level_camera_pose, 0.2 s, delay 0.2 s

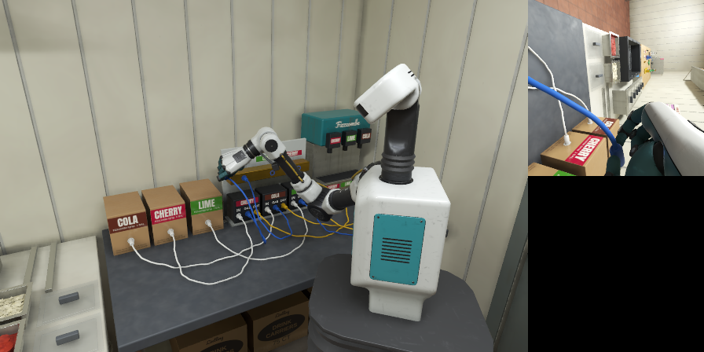R -151 446 1162, -53 73 44, -64 0 -77, 4, tips 18 33 106, 19 59 108, 7 45 62, -10 43 55, -22 42 50. Base. Camera 753, 0 35 94, 100 0 0
R462611541447573544436500423004t500500500i500500500m500500500r500500500l500500500 B500500500

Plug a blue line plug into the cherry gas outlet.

R462611541447573544436500423000t500507496i501491495l501500500 B455442446
